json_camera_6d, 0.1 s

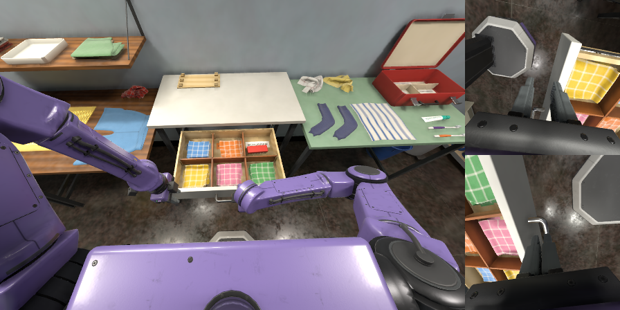R 37 181 646, -7 29 95, 3 96 -29, 7. L -229 166 624, 14 52 84, -4 -85 53, 30. Base. Camera 750, 0 -53 -85
{"right": {"position": [0.037, 0.181, 0.646], "rotation": [0.997, -0.010, 0.073, 0.031, 0.957, -0.290], "gripper": 0.007}, "left": {"position": [-0.229, 0.166, 0.624], "rotation": [-0.990, 0.103, 0.095, -0.037, -0.848, 0.529], "gripper": 0.030}, "base": [0.000, 0.000, 0.000]}

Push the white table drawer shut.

{"right": {"position": [0.081, 0.188, 0.672], "rotation": [0.998, -0.030, 0.049, 0.039, 0.979, -0.198], "gripper": 0.009}, "left": {"position": [-0.229, 0.166, 0.624], "rotation": [-0.990, 0.104, 0.095, -0.038, -0.848, 0.529], "gripper": 0.030}, "base": [0.000, 0.000, 0.000]}
